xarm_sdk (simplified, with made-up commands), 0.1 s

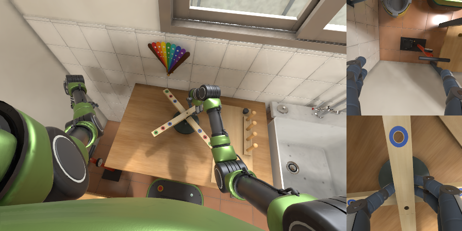R 569 -14 116, -5 0 -100, -70 -71 3, 25, tips 0 -21 144, 12 21 146, -12 21 146. L 442 593 63, 0 0 -100, -100 0 0, 126, tips 0 75 145, 12 -74 147, -12 -74 147. Camera 98 14 908, 46 9 -88, 19 -98 0
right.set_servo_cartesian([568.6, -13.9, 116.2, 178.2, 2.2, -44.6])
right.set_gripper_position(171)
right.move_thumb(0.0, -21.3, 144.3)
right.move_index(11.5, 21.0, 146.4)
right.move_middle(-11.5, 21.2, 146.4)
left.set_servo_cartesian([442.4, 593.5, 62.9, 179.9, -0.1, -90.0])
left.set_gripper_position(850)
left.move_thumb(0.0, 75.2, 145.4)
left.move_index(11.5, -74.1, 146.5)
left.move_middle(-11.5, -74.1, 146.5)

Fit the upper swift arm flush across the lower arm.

right.set_servo_cartesian([567.9, -14.3, 108.5, 178.2, 2.3, -44.6])
right.set_gripper_position(70)
right.move_thumb(0.0, 8.7, 129.4)
right.move_index(11.5, -4.0, 135.6)
right.move_middle(-11.5, -3.9, 135.4)
left.set_servo_cartesian([442.3, 593.5, 63.0, 179.9, -0.1, -90.0])
